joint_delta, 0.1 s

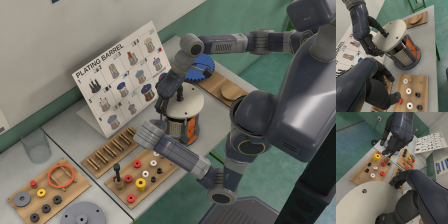R joints 18 53 -71 86 66 -71 -27, 441 64 194, -1 -2 -100, 12 99 -2, 67, tips 15 5 125, 24 87 125, 6 87 125, -10 42 56, -22 42 51. L joints 31 10 -6 114 42 -113 -63, 370 218 190, 0 0 -100, -50 87 0, 15, tips 15 -26 124, 15 -67 125, 6 -44 74, -10 -41 66, -21 -39 60. Torso joints 718. Base. Camera -102 819 1331, 37 -50 -78, -79 -61 2

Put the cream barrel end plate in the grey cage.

R500496497497496503497485t502533496i498483499m500485498r500500500l501500501 L500500500500500500500501t500500500i500500500m500500500r500500500l500500500 B500500500
